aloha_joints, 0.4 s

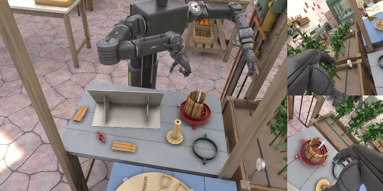R joints 101 50 -92 134 88 -69 31, 364 -83 1140, -14 -18 -97, 54 81 -23, 65, tips 12 1 105, 20 78 106, 5 78 105, -9 34 56, -18 33 50. L joints 57 81 -61 122 65 -41 40, 502 273 1111, 17 -24 -96, -96 19 -22, 69, tips 13 1 105, 20 -80 106, 6 -80 105, -9 -34 55, -18 -33 50. Torso joints 831. Base. Camera 1031 -722 1837, -61 39 -69, 52 86 3
[0.997, 1.420, -1.068, 2.137, 1.126, -0.723, 0.699, 0.86, 0.013, 0.001, 0.105, 0.020, -0.080, 0.106, 0.006, -0.080, 0.105, -0.009, -0.034, 0.055, -0.018, -0.033, 0.050, 1.755, 0.864, -1.598, 2.345, 1.534, -1.200, 0.538, 0.80, 0.012, 0.001, 0.105, 0.020, 0.078, 0.106, 0.005, 0.078, 0.105, -0.009, 0.034, 0.056, -0.018, 0.033, 0.050, 0.831, 0.000, 0.000, 0.000]

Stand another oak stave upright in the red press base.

[0.996, 1.420, -1.068, 2.137, 1.123, -0.720, 0.701, 0.85, 0.013, 0.002, 0.105, 0.020, -0.081, 0.106, 0.006, -0.081, 0.105, -0.009, -0.034, 0.055, -0.018, -0.033, 0.050, 1.799, 1.039, -1.764, 2.430, 1.332, -1.256, 0.788, 0.80, 0.012, 0.001, 0.105, 0.020, 0.078, 0.106, 0.005, 0.078, 0.105, -0.009, 0.034, 0.055, -0.018, 0.033, 0.049, 0.831, 0.000, 0.000, 0.000]
